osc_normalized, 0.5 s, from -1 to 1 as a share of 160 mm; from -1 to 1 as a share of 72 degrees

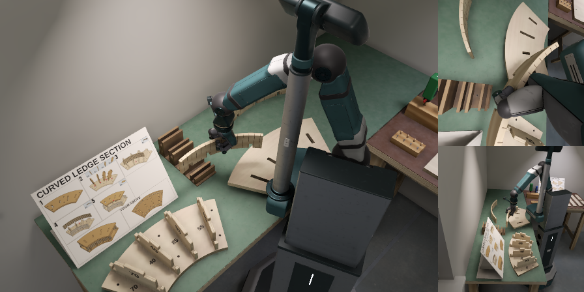R 36 443 185, -31 51 -80, 42 -68 -60, 0, tips 45 44 79, 19 35 75, 6 36 72. Base. Camera -864 38 1322, 61 26 -75, 39 -92 0

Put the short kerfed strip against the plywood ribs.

[-0.010, -0.001, -0.003, 0.000, 0.000, 0.000, 1.00, 0.000, 0.000, 0.000, 0.000, 0.000, 0.000, 0.000, 0.000, 0.000, -0.445, -0.029, 0.109]
